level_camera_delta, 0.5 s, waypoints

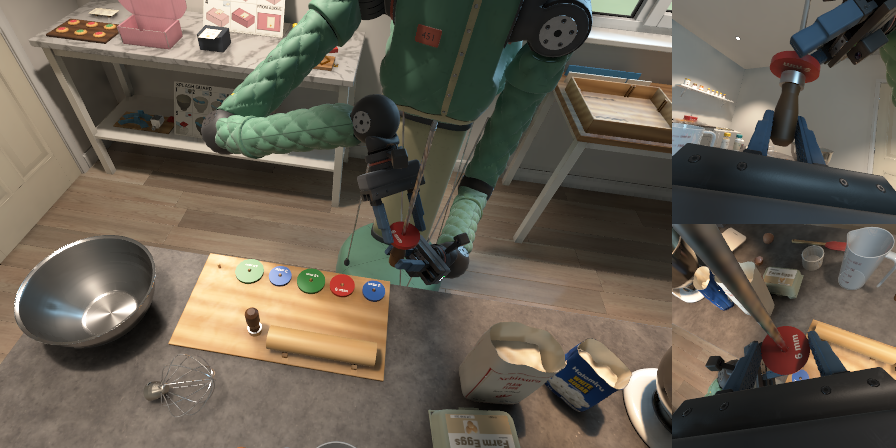R 156 539 465, 31 72 -62, -90 1 -45, 61. L 156 621 464, -75 -54 -39, -46 0 89, 28. Camera 824, 4 75 66, 100 -5 0

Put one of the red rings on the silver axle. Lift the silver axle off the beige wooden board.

R497503505500500500521 L500500500500500500472
